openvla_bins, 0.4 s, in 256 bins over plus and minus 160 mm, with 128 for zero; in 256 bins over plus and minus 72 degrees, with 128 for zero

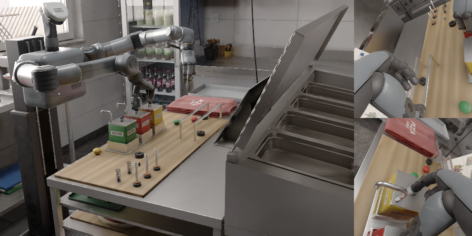R -154 -60 1797, -5 97 25, 72 -14 68, 60, tips 17 -5 124, 28 98 124, 6 44 75, -13 40 67. L 43 -187 1903, 1 95 31, -16 -30 94, 36, tips 17 -21 124, 26 -73 124, 6 -73 124, -13 -40 67. Base. Camera 649, -2 -95 -31

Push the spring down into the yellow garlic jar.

129 133 130 128 128 128 158 128 128 128 128 128 128 128 128 128 128 128 128 128 128 128 128 128 128 95 128 128 128 128 128 128 128 128 128 128 128 128 128 128 128
